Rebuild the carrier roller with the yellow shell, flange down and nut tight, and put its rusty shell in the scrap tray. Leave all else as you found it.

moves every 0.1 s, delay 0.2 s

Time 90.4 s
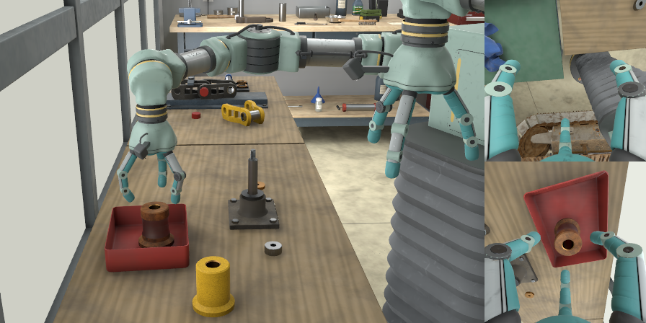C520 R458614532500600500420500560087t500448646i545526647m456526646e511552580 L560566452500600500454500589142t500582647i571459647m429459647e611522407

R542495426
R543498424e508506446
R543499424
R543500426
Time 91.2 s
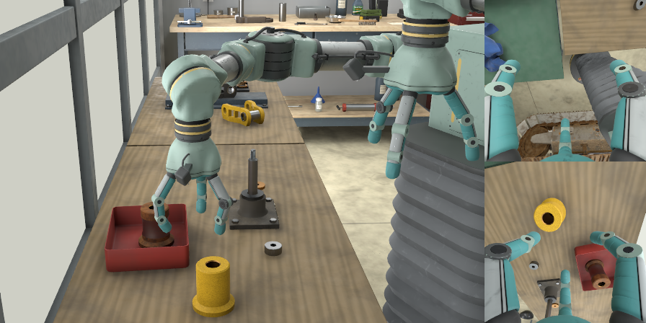C520 R482610487500600501420500560087t500448646i545526647m456526646e515550551 L560566452500600500454500589142t500582647i571459647m429459647e611522407

R509516487
hold
hold
hold
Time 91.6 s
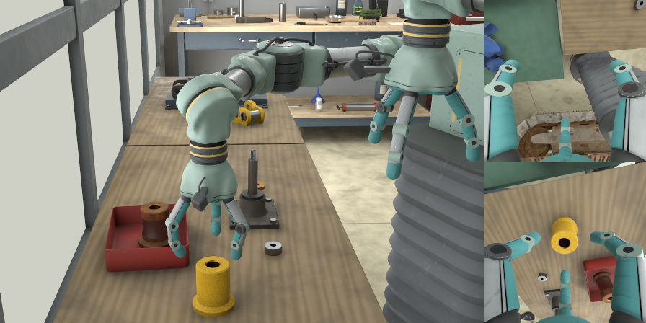C520 R487616477500600501420500560087t500448646i545526647m456526646e518553541 L560566452500600500454500589142t500582647i571459647m429459647e611522407

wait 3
R501499502
R501499503
R501499504
hold
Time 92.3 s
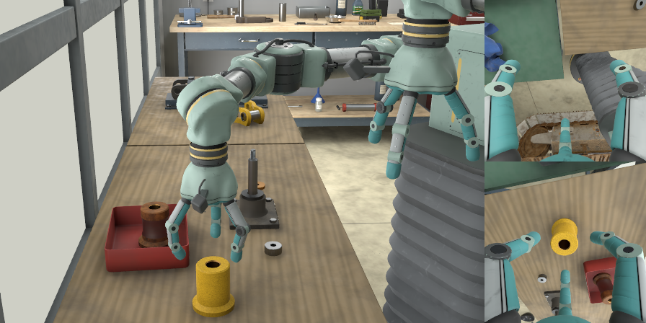C520 R487616477500600500420500560087t500448646i545526647m456526646e519554540 L560566452500600500454500589142t500582647i571459647m429459647e611522407

R501499503
hold
hold
R503508505t500505500i496498500m505497500
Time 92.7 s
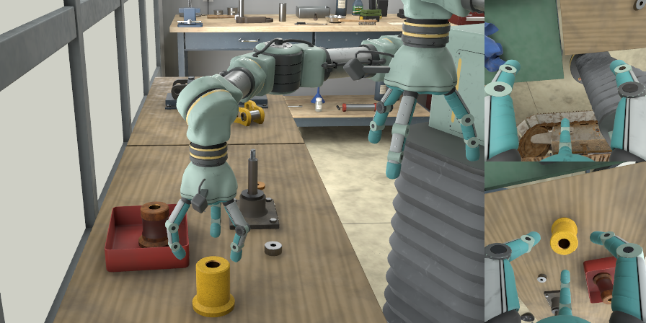C520 R487616477500600500420500560087t500448646i545526647m456526646e518554541 L560566452500600500454500589142t500582647i571459647m429459647e611522407

R504517509
R504526509t500505500i496498500
R503527506t500504500i495497500m505497500
R502525503t500511499i486492498m514492498
R501520502t500500501i499500500m499500500
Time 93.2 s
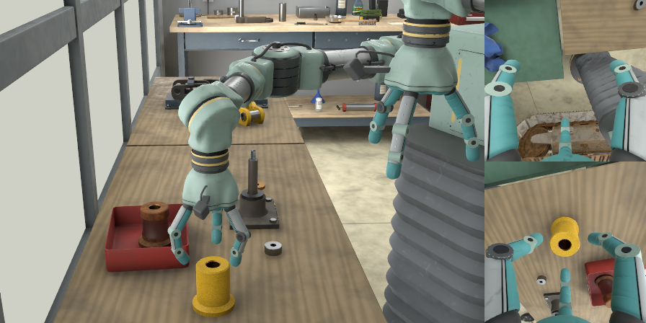C520 R488620479500600500420500560079t500453646i542524647m460523646e517556543 L560566452500600500454500589142t500582647i571459647m429459647e611522407

R501512502t500497500
R502506502
hold
hold
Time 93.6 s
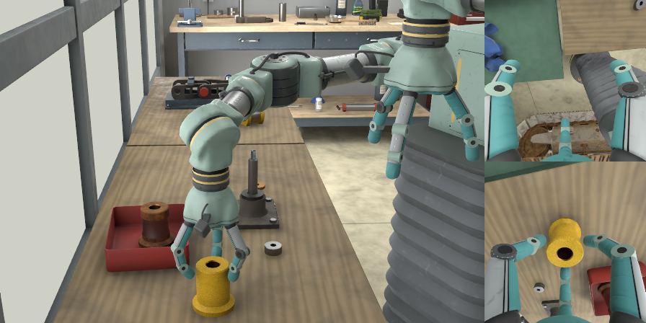C520 R488628479500600500420500560070t500456647i537521647m463521646e517561543 L560566452500600500454500589142t500582647i571459647m429459647e611522407

hold
Rt500504500i496498500m504498500
Rt500512500i490494500m510494500
Rt500512500i490494500m510494500
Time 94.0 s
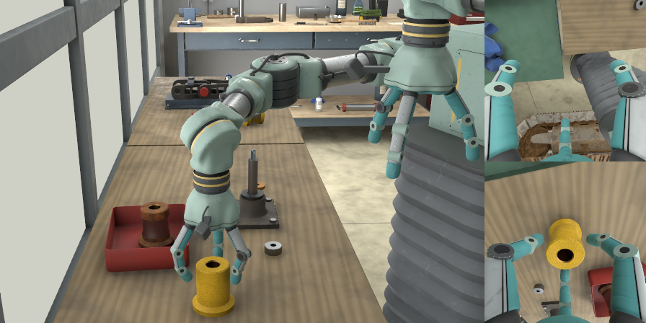C520 R488629479500600500420500560076t500454646i539523647m460523646e517561544 L560566452500600500454500589142t500582647i571459647m429459647e611522407

R501498501t500512500i490494500m510494500
Rt500503499i495497498m504498499
Rt500516494i479487491m518490492
Rt500528487i465478479m531482482
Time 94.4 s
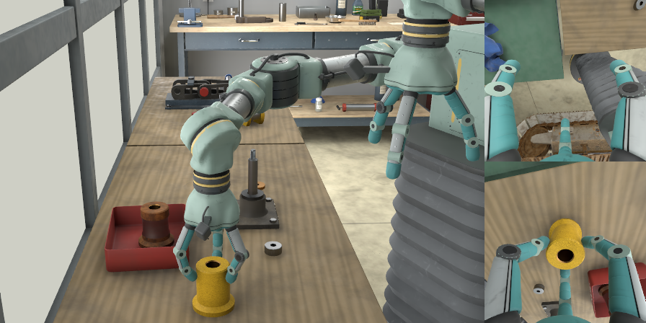C520 R488628479500600500420500560055t500464647i531519647m471516646e517561544 L560566452500600500454500589142t500582647i571459647m429459647e611522407

Rt500534484i460475474m536480477
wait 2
R500485502m534481479
R500470502
R501446504
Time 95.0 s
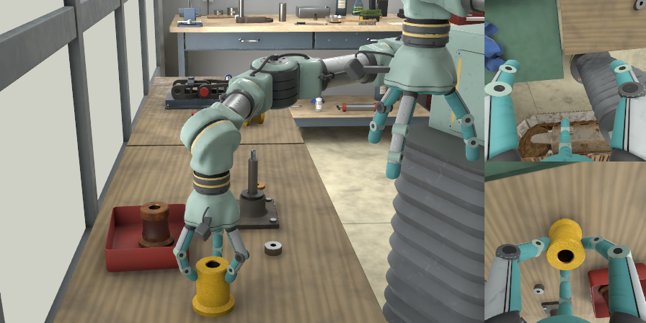C520 R488629479500600500420500560051t500466646i530518646m474515645e517561543 L560566452500600500454500589142t500582647i571459647m429459647e611522407

R503424507
R507407517e497449515
R509404528e497448527
R512411544e494452542
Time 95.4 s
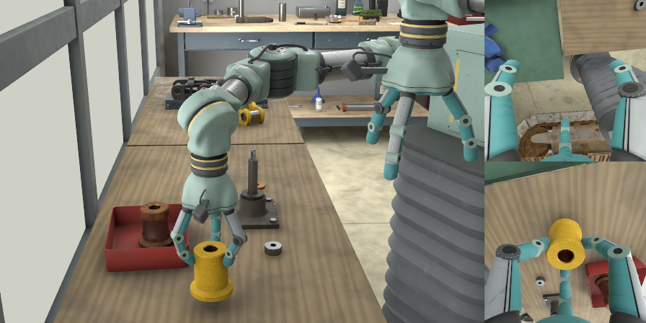C520 R487618480500600501420500560051t500466646i530519646m473515645e517554545 L559566452500600500454500589142t500582647i571459647m429459647e611522407

R513423558i462474474e494456556
R516441572e494466571
R517456582e496476580
R520472589e499487586
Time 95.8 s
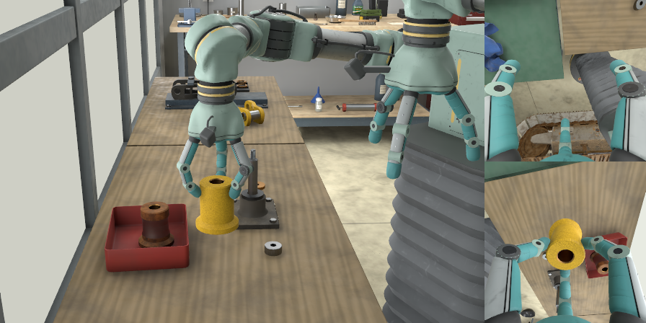C520 R490592491500600500420500560051t500466646i530518646m473515645e515539558 L560566452500600500454500589142t500582647i571459647m429459647e611522407

R521482591e504495588
R521489592e510500588
R521493592e516504586
R520495592e523505585
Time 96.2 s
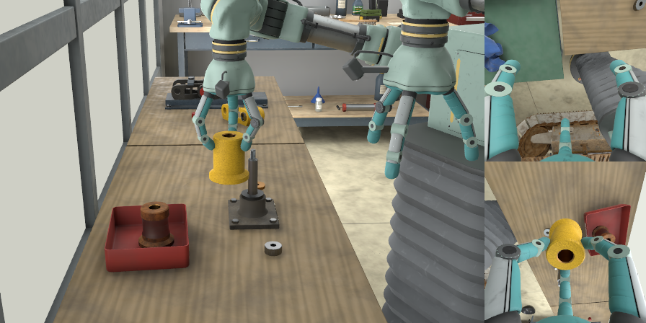C520 R495582517500600500420500560051t500466646i530518646m474515645e514533585 L559566452500600500454500589142t500582647i571459647m429459647e611522407

R521496591e529507582
R520496585e533508576
R519497576e534510567
R515502559e528512550
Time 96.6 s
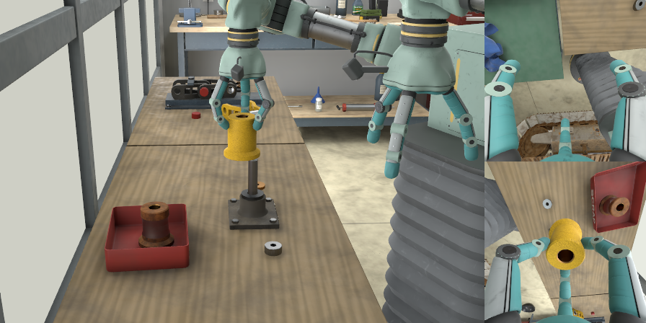C520 R501581546500600500420500560051t500466646i530518646m474515645e520535613 L559566452500600500454500589142t500582647i571459647m429459647e611522407

R510507540i462473474e520512534
R506506522e511508518
Re504504507
R502497502
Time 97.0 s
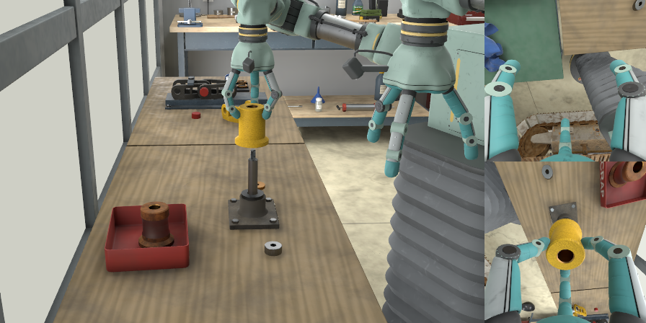C520 R506583568500600500420500560051t500466646i530518646m474515645e530539632 L559566453500600500454500589142t500582647i571459647m429459647e611522407

hold
hold
hold
hold
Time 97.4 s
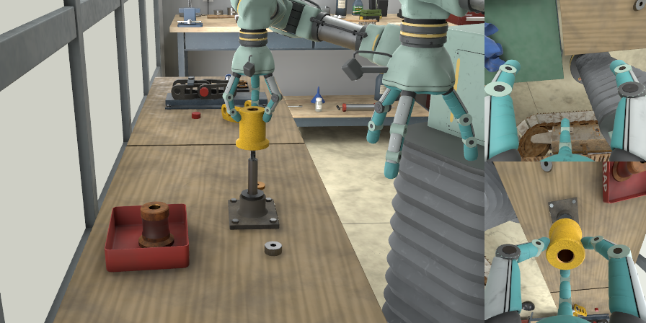C520 R507585570500600500420500560051t500466646i530518646m474515645e532540634 L559566452500600500454500589142t500582647i571459647m429459647e611522407

hold
R503494497
hold
R503493497
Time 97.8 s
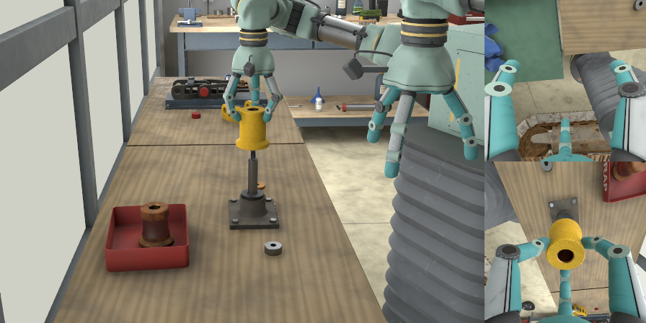C520 R507585570500600500420500560051t500466646i530518646m474515645e532540634 L559566453500600500454500589142t500582647i571459647m429459647e611522407

hold
hold
Ri462472473
hold
R502497500
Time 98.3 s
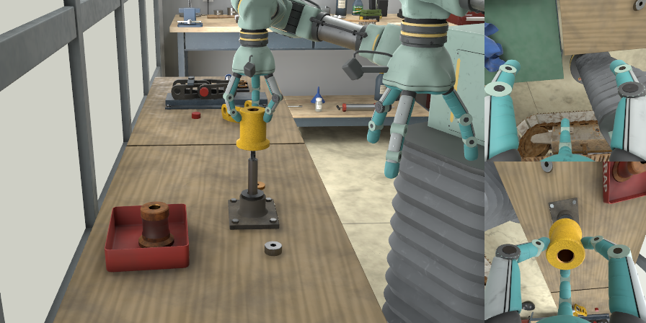C520 R507585569500600500420500560051t500465646i530518646m474515645e531540634 L559566452500600500454500589142t500582647i571459647m429459647e611522407

R503505501
R503512502
R503516502t500533484m533481480
R502516501
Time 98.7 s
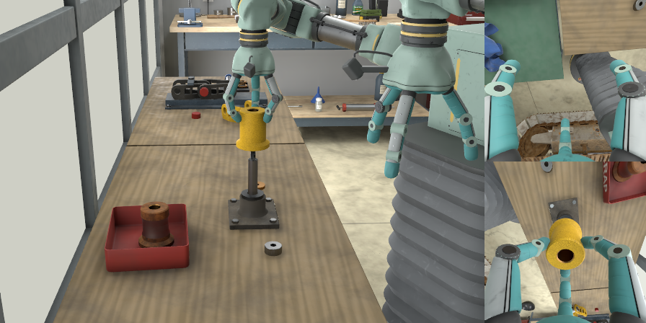C520 R507586570500600500420500560051t500465646i531517646m474515645e532541634 L559566452500600500454500589142t500582647i571459647m429459647e611522407

R502513500
R502513499
R502516499
R502522499
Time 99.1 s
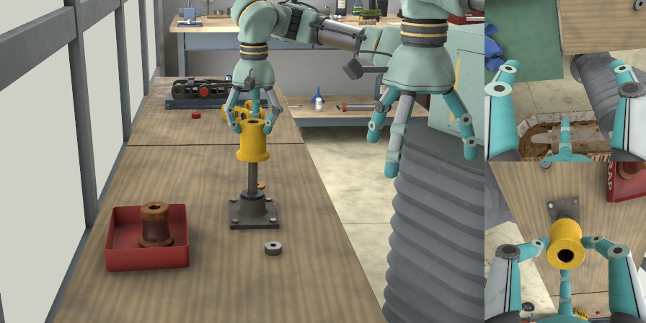C520 R507593570500600500420500560051t500465646i531517646m474515645e532544635 L559566453500600500454500589142t500582647i571459647m429459647e611522407

R502528500
R502531500
R503530500
R503526499
